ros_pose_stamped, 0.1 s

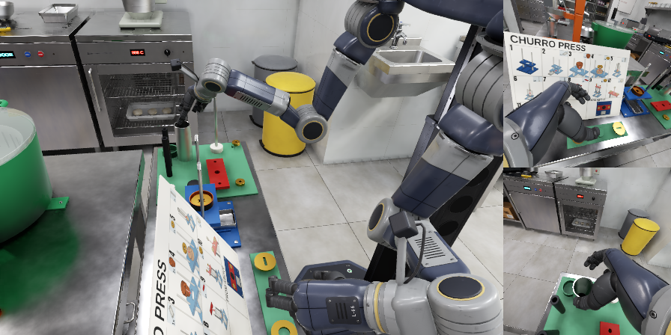R 564 -367 170, 50 -7 -86, -14 -99 1, 68, tips 15 5 125, 24 88 126, 7 89 126, -10 40 66, -22 39 60. L 386 286 191, 7 -74 -67, -100 -9 0, 59, tips 15 -9 124, 23 -84 125, 6 -84 125, -10 -41 66, -21 -39 60. Base. Camera 532 580 643, -17 -79 -59, -98 18 4
right_pose: {position: {x: 0.5643, y: -0.3668, z: 0.1701}, orientation: {x: 0.963, y: -0.066, z: 0.259, w: 0.020}}
right_gripper: {position: 0.0681}
right_thumb: {thumb_x: 0.0152, thumb_y: 0.0051, thumb_z: 0.1245}
right_index: {index_x: 0.0241, index_y: 0.0877, index_z: 0.1257}
right_middle: {middle_x: 0.0067, middle_y: 0.0887, middle_z: 0.1255}
right_ring: {ring_x: -0.0099, ring_y: 0.0403, ring_z: 0.0657}
right_little: {little_x: -0.0217, little_y: 0.0391, little_z: 0.0597}
left_pose: {position: {x: 0.3861, y: 0.2856, z: 0.1911}, orientation: {x: 0.675, y: -0.615, z: 0.301, w: 0.275}}
left_gripper: {position: 0.0595}
left_thumb: {thumb_x: 0.0146, thumb_y: -0.0093, thumb_z: 0.1243}
left_index: {index_x: 0.0233, index_y: -0.0838, index_z: 0.1251}
left_middle: {middle_x: 0.0062, middle_y: -0.0837, middle_z: 0.1253}
left_ring: {ring_x: -0.0099, ring_y: -0.0406, ring_z: 0.0656}
left_little: {little_x: -0.0215, little_y: -0.0386, little_z: 0.0595}
base: {forward: 0.0000, left: 0.0000, turn_left: 0.000}

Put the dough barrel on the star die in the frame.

right_pose: {position: {x: 0.5646, y: -0.3662, z: 0.1674}, orientation: {x: 0.963, y: -0.066, z: 0.260, w: 0.020}}
right_thumb: {thumb_x: 0.0153, thumb_y: 0.0049, thumb_z: 0.1245}
right_index: {index_x: 0.0241, index_y: 0.0874, index_z: 0.1256}
right_middle: {middle_x: 0.0066, middle_y: 0.0889, middle_z: 0.1256}
right_ring: {ring_x: -0.0101, ring_y: 0.0400, ring_z: 0.0654}
right_little: {little_x: -0.0215, little_y: 0.0391, little_z: 0.0599}
left_pose: {position: {x: 0.3866, y: 0.2860, z: 0.1916}, orientation: {x: 0.676, y: -0.614, z: 0.301, w: 0.274}}
left_gripper: {position: 0.0592}
left_thumb: {thumb_x: 0.0147, thumb_y: -0.0085, thumb_z: 0.1243}
left_index: {index_x: 0.0233, index_y: -0.0839, index_z: 0.1251}
left_middle: {middle_x: 0.0062, middle_y: -0.0845, middle_z: 0.1251}
left_ring: {ring_x: -0.0099, ring_y: -0.0407, ring_z: 0.0651}
left_little: {little_x: -0.0213, little_y: -0.0386, little_z: 0.0596}
base: {forward: 0.0001, left: -0.0001, turn_left: 0.000}
